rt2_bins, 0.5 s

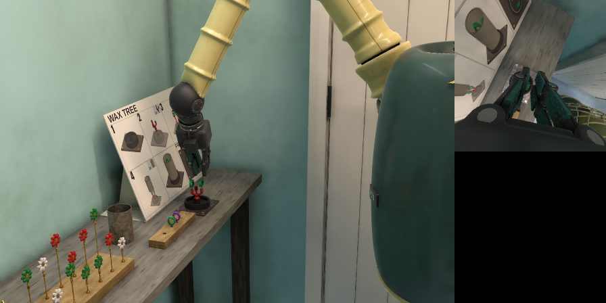R 570 -418 125, -8 -45 -89, -98 20 -1, 14. Camera 461 1006 608, 2 -95 -30, -100 -2 -2

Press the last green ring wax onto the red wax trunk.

0 149 168 126 126 128 198 214
